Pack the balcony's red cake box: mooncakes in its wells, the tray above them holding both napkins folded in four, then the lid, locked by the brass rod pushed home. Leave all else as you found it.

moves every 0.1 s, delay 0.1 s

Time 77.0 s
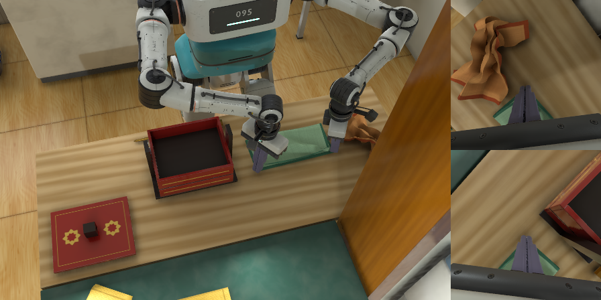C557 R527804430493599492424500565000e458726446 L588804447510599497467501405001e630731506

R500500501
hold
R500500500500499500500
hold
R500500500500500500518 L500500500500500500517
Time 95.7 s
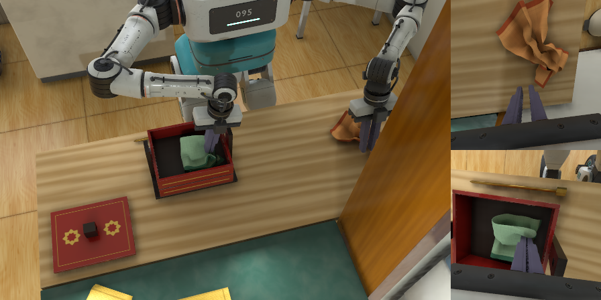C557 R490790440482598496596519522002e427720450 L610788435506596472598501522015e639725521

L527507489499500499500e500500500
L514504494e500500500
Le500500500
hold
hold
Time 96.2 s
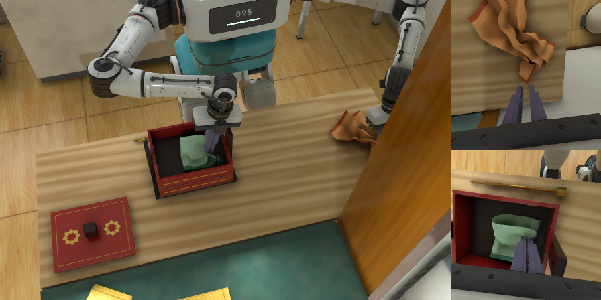C557 R490790441482598496596519522002e427720450 L619790431506596472598500522015e639726522

R500500500500500501513 L500500499500500500525
hold
hold
hold
hold
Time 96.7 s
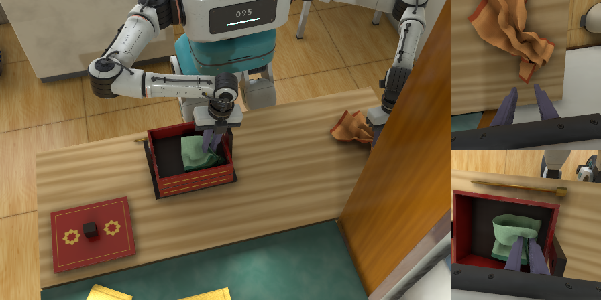C557 R490790441481598496596519522015e428720450 L619790431506596472598500522040e639726521

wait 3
R502492500 L500506500501500500500
R503482501500500499500 L501514500503500501500
R503472501500500498500 L501518499504499501500
R502466501501500496500 L501518499504499501500
R499463500503500492500e482485509 L501517500503500501500
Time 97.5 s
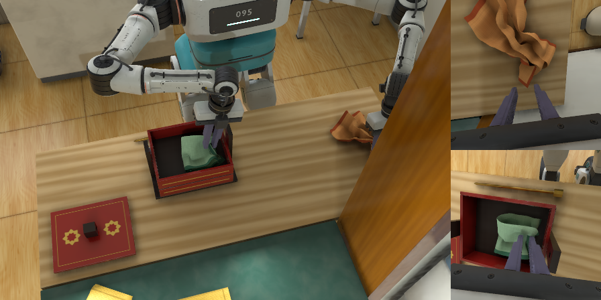C557 R491783441483598495596518522015e428717451 L620795431506597475597500523040e638727519

R497464499503500489500 L501515500503500501500
R497471499503500490500 L500508499
R498481500502500493500
R499490500501500496500
hold
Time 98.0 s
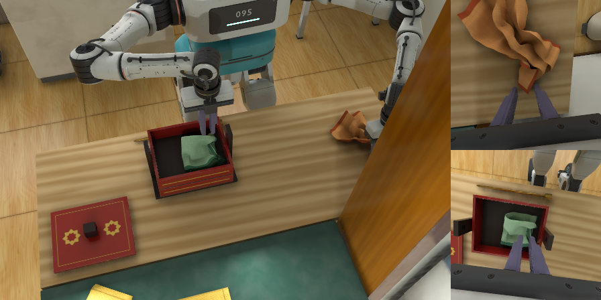C557 R490766441499600499597501523015e418713455 L620801431505598480597500523040e637730517

hold
hold
hold
R493508502500500500525 L500500500500500500460
R486517504
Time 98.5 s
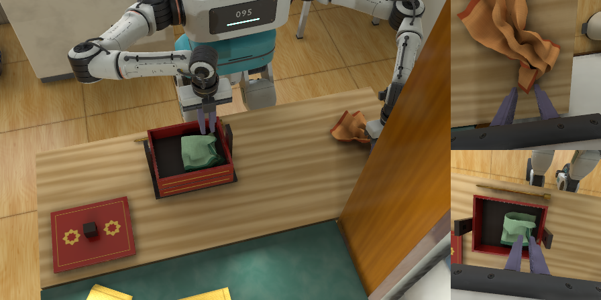C557 R490766441500600500597500523015e418713456 L620801431505598479597500523040e637729517

R480525506500501500500
R478530507
R482529506
R490526505
R495524505
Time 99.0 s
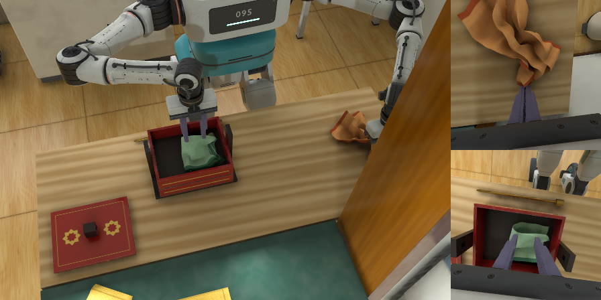C557 R480780444500600500598500522040e408720461 L620801431505598479597500523001e637730517

R497524504
R498522503
R499519502
R500511502
hold
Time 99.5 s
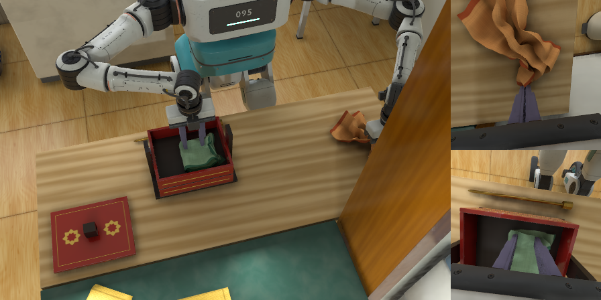C557 R479792446500600500598500522040e405725462 L620801431505598479597500523001e637730517

hold
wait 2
R500491499500500500520e501493500 L498488503496500499500
R500482499 L495476506491500497500
R501472501 L493464509486500496500
R502466501 L490457510483499496500
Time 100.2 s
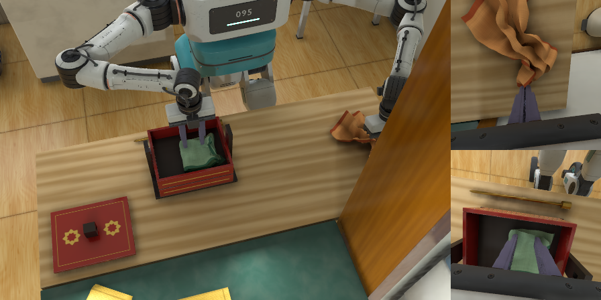C557 R479788446500600500598500522040e405723462 L619796432507596473597500523001e639728521

R505463500499498500500 L488455511484495495500
R510464500497496499500 L487456512487491495500
R515469499495494498500 L486457513488488495500
R519472499492492497500e511484496 L486458513487487495500e498485502
R522474499491490497500e512484496 L486459512488487495500
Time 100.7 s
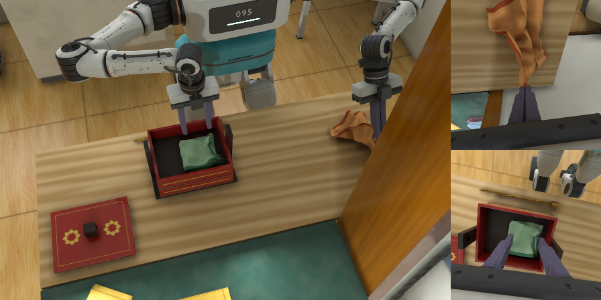C557 R483769446502600495596499527060e409716460 L612772438520583449594499535001e644723533

R524475501491490496500e513485496 L486460511490486496500
R525478501491490496500 L487465508494484496500
R526481503491490496500 L488469507497482497500
R527485505491491495500 L488470506498481498500
R527488506492491493500 L488470506498481498500e475467470
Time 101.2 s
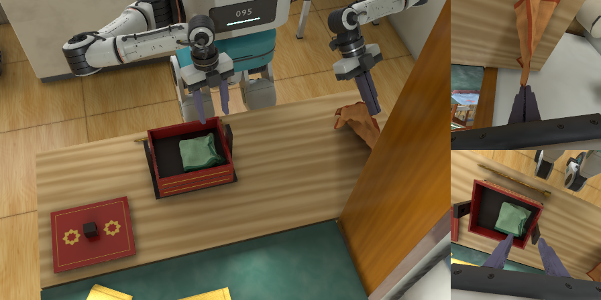C557 R496756446511597479589500545060e416708458 L605751444542572445580499560001e639713524

R527491507493490493500 L488469506498481497500e471458476
R528493509493490493500 L489469506498481497500e469456482
R530494510492491492500 L490472505498481498500e468459487
R530496511492491492500 L491475504499481499500e467462491
R529496511493490493500 L492476504500482500500e467466494
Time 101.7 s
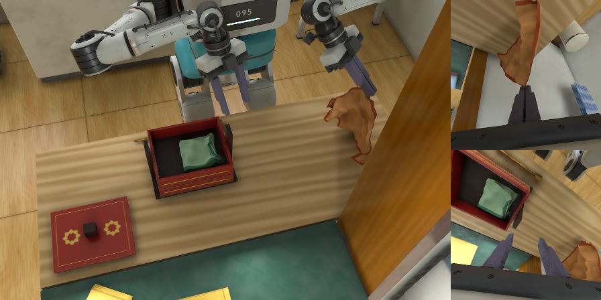C557 R512751450527591467580498560060e422706456 L599735448562568461554500584001e622692512

R530496511493490493500 L492477503500482501500e467471495
R530496512493490492500 L493478503500481501500e466473496
R530496512493491492500 L493479502500481501500e463474498
R529496512493491492500 L492479502500482501500e461475500
R528496511493491493500 L492479502500483501500e459478500
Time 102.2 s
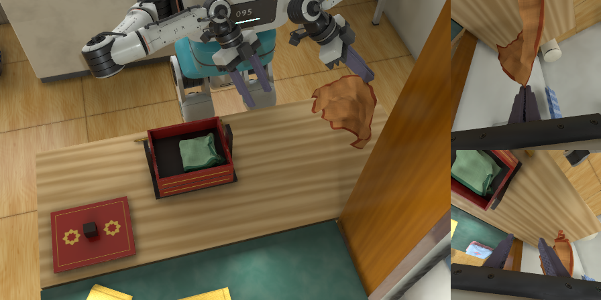C557 R529749456545581461567498574060e430705453 L595722449572568486520500598001e603676509

R523496509494492494500 L493482501499485501500e463483500
R517498507496494496500 L495486501499488501500e470489500
R509499504498497498500 L497492501500493500500e483494500
R503499501499499499500 L499497500e494498500
R500500500
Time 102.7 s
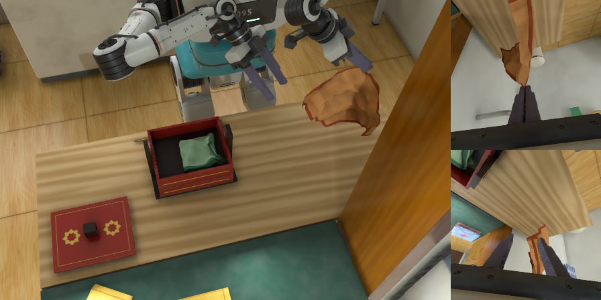C557 R540747460556572460558500582060e436705451 L592714450572569504495500600001e586668510

hold
hold
hold
hold
hold
